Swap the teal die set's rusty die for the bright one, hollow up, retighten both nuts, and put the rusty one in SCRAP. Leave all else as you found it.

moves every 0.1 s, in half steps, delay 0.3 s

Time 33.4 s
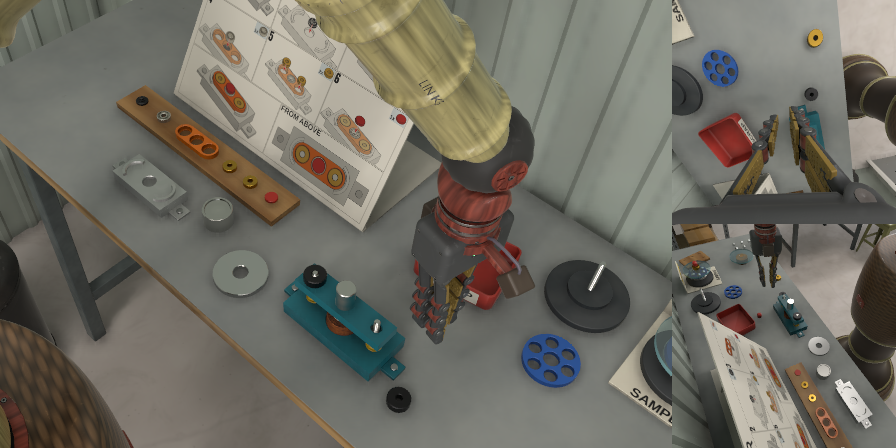C550 R538690373500600500418500443020e476540343

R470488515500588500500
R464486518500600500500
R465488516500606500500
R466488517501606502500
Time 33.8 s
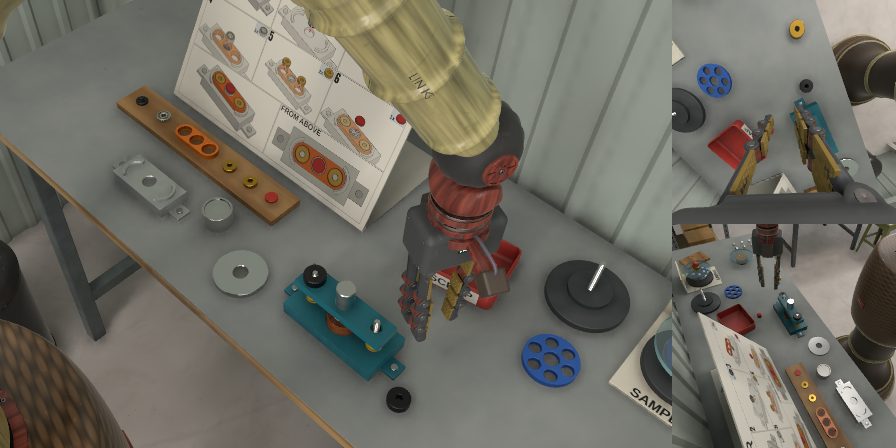C550 R534689375500600500402500478036e473538344

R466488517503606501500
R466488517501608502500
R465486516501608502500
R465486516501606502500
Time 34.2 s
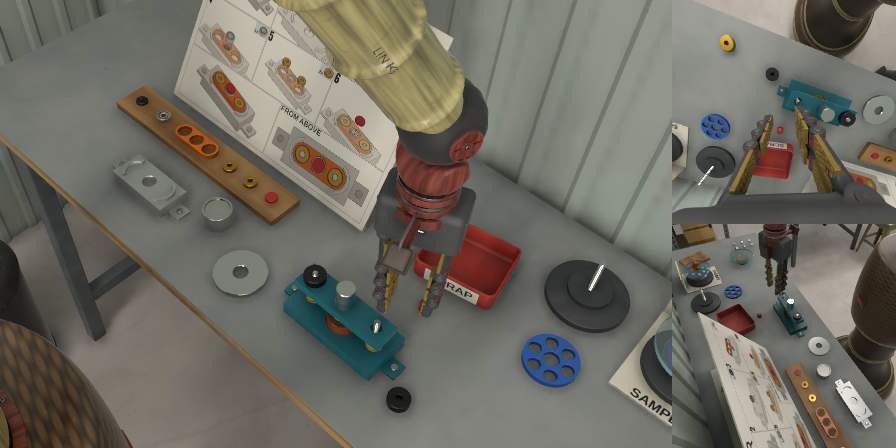C550 R527686379500600500416500554036e468536345

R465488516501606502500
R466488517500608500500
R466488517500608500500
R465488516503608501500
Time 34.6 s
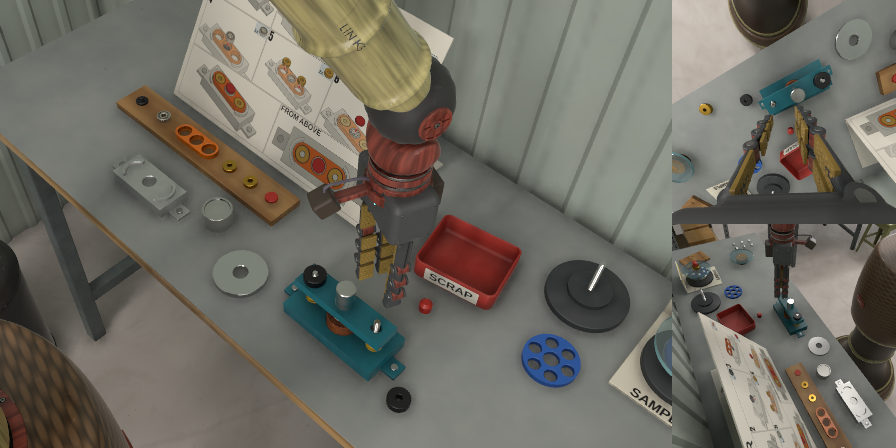C550 R518684383500600500490500600036e463533346

R465488516503608501500
R465490516501606502500
R465492516501606502500
R466498517501608502500
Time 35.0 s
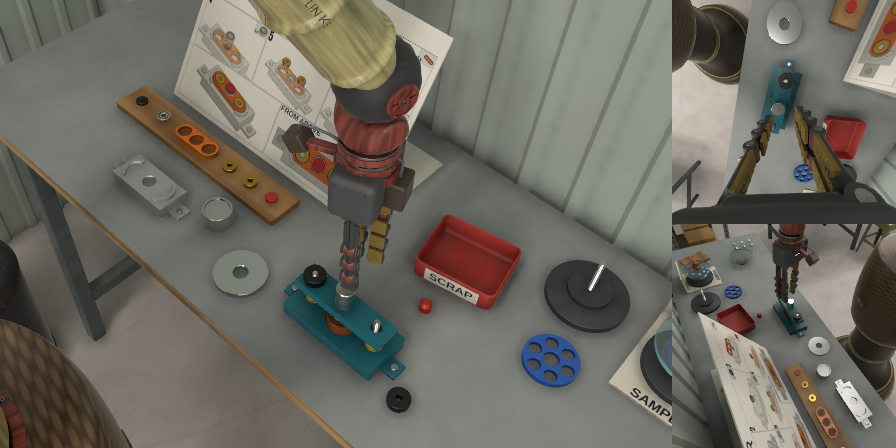C550 R512682387501600500558500582036e458531347

R468506516501608502500
R472516512501604502500
R479524508500598500500
R490524503502578499500
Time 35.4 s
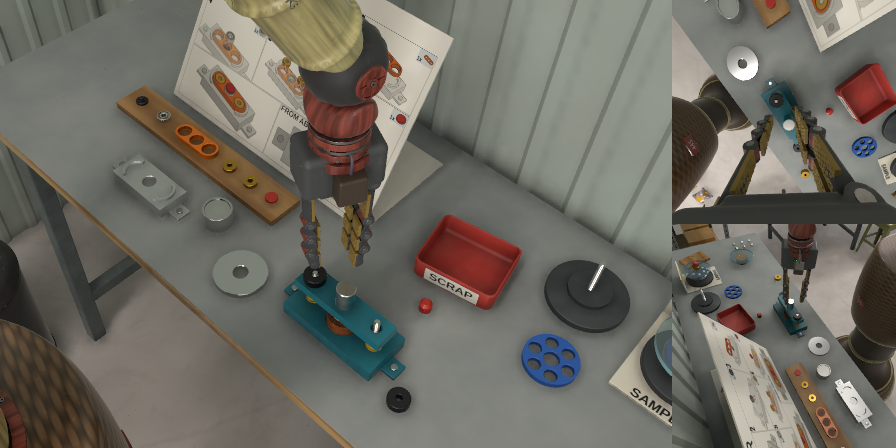C550 R505682391500600500599500514036e455530349

R497520499502552499500
R498510497501526502500
R499502498
hold
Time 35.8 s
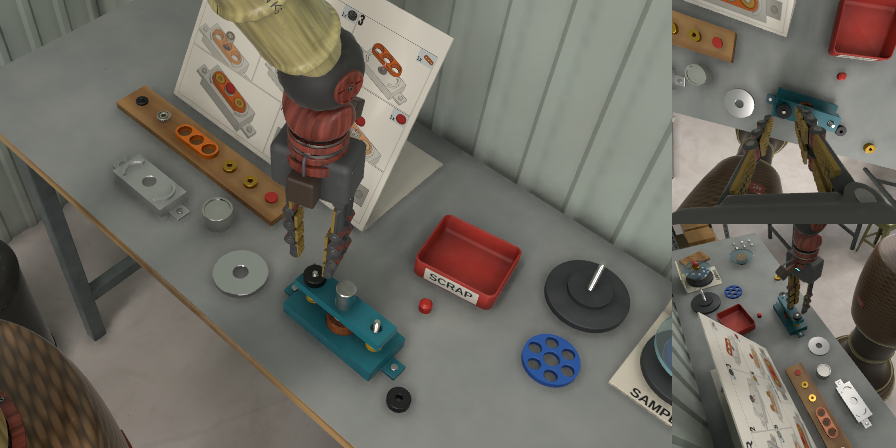C550 R501687393500600500588500452036e456533352

hold
R499516498501500497500
R500532500
R499536498
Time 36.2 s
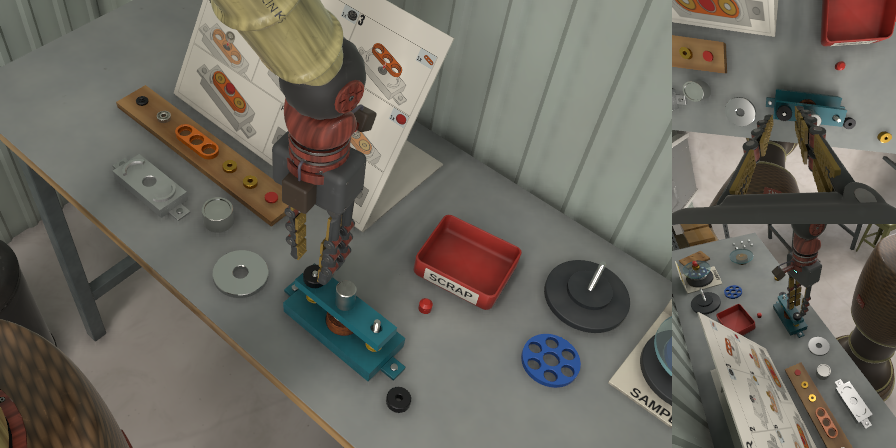C550 R501688393500600500584500446036e457533352

R502526499
R500512496
hold
R498496497
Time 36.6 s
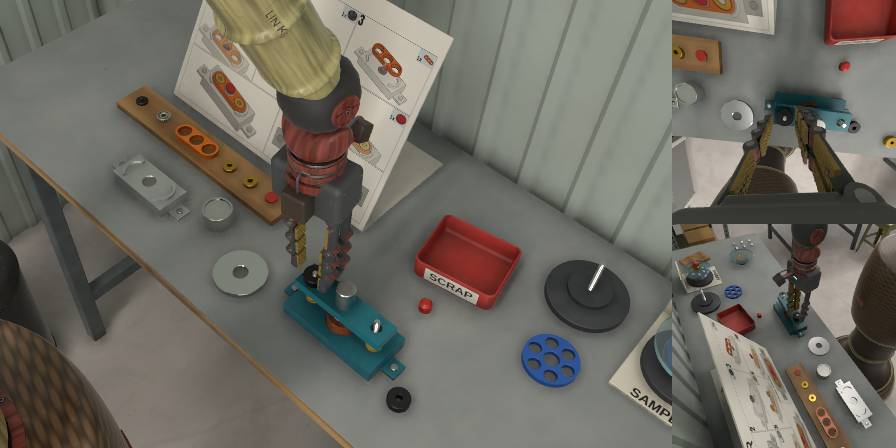C550 R501695393500600500584499446036e460537355

R498498497500500500482
hold
hold
hold
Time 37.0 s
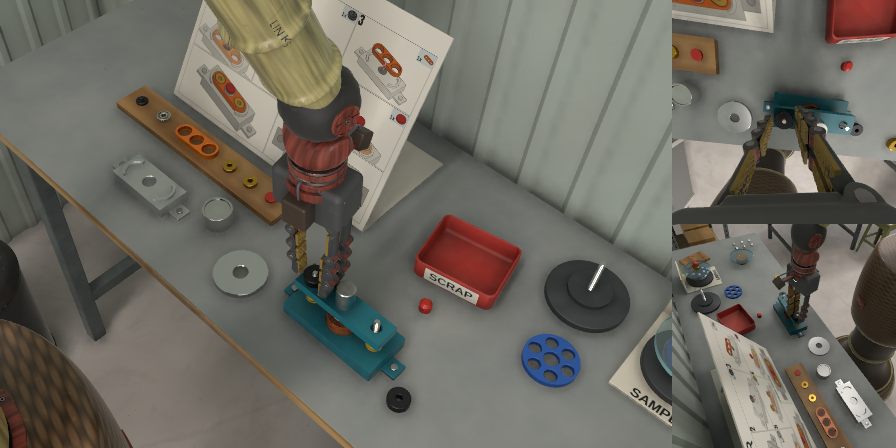C550 R501696393501600500584499446036e460538356

hold
hold
hold
hold
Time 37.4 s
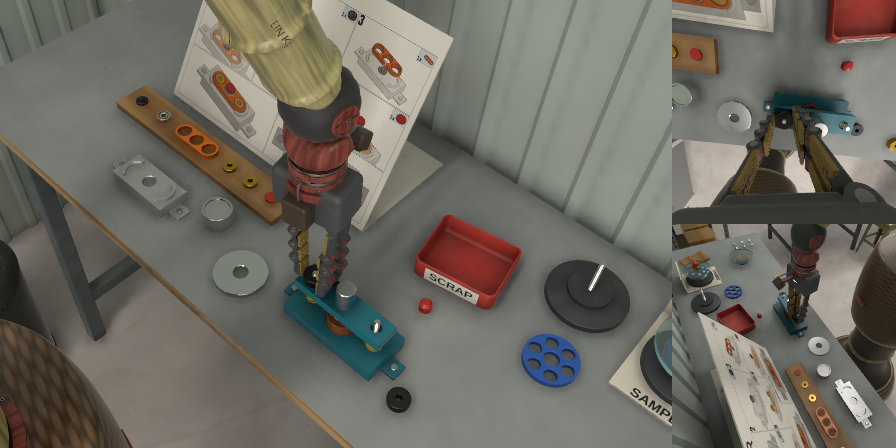C550 R501696393501600500584499446028e460538356

hold
hold
R499496498500488500500
R499496498500468500500
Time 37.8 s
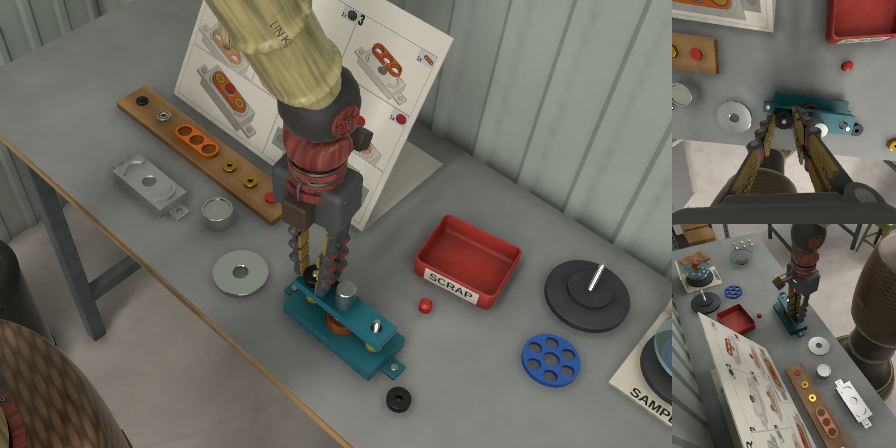C550 R501696393501600500584499446027e460538356

R499496498500434500500
R499496498500402500500
R499496498500388500500
R499496498499388498500
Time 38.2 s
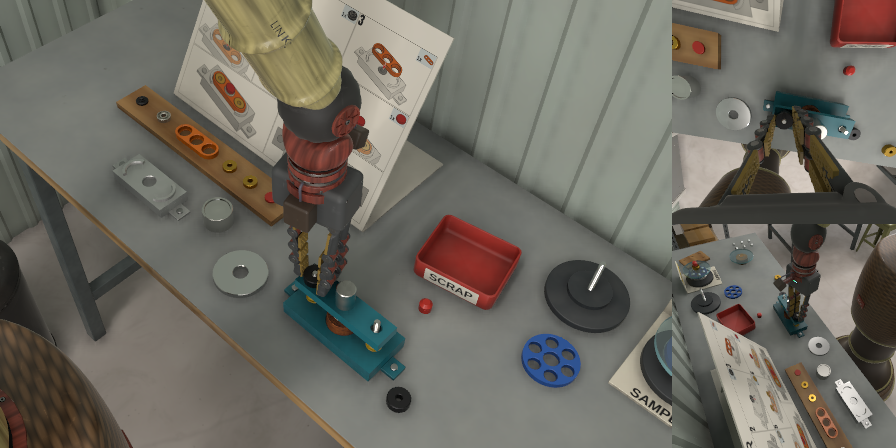C550 R501696393500600500595500469027e460538356

R499496498499388498500
R501496497500386500500
R501496497500386500500
R502496499500386500500
